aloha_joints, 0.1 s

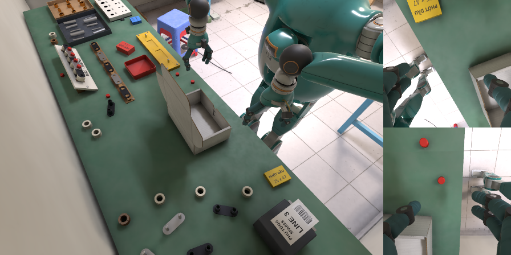R joints 88 73 -73 122 -85 84 67, 390 -214 116, 1 0 -100, -100 -1 -1, 73, tips 0 -47 146, 12 43 147, -12 43 147. L joints 101 72 -79 118 -79 84 37, 412 196 172, 5 -1 -100, 86 -50 5, 105, tips 0 62 145, 12 -60 147, -12 -60 147. Torso joints 478. Base. Camera 842 424 751, -32 -48 -82, -83 56 -1
[1.760, 1.260, -1.372, 2.051, -1.377, 1.458, 0.641, 0.83, 0.000, 0.062, 0.145, 0.012, -0.060, 0.147, -0.012, -0.060, 0.147, 1.537, 1.279, -1.280, 2.123, -1.490, 1.458, 1.167, 0.58, 0.000, -0.047, 0.146, 0.012, 0.043, 0.147, -0.012, 0.043, 0.147, 0.478, 0.000, 0.000, 0.000]

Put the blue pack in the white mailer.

[1.761, 1.258, -1.373, 2.048, -1.376, 1.459, 0.638, 0.84, 0.000, 0.063, 0.145, 0.012, -0.061, 0.147, -0.012, -0.062, 0.146, 1.538, 1.277, -1.280, 2.121, -1.489, 1.460, 1.164, 0.62, 0.000, -0.048, 0.145, 0.012, 0.047, 0.147, -0.012, 0.047, 0.147, 0.478, 0.000, 0.000, 0.000]
